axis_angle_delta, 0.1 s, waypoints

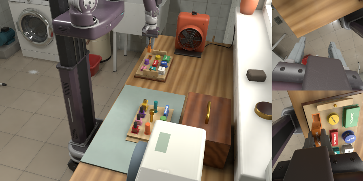R 284 196 960, 0 1 -100, 100 2 0, 18. L 234 464 1064, 0 0 -100, -58 -82 0, 60. Base. Camera 641 -1259 1722, -23 77 -60, 95 30 1

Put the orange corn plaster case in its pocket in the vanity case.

right position: 0.0 0.6 -0.1; rotation: -0.91 -0.39 0.10 0.6; gripper: 0.0
left position: 0.0 0.7 -0.3; rotation: -0.06 0.10 0.99 0.9
